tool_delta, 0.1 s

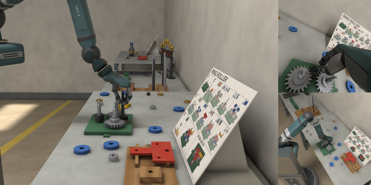R -64 327 1213, 7 98 20, 95 0 -32, 5, tips 15 32 124, 24 51 126, 6 53 125. Base. Camera 437, 0 23 97, 100 -1 0

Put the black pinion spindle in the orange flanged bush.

R500499505500500500495t503512496i498492497m500497499 B500500500
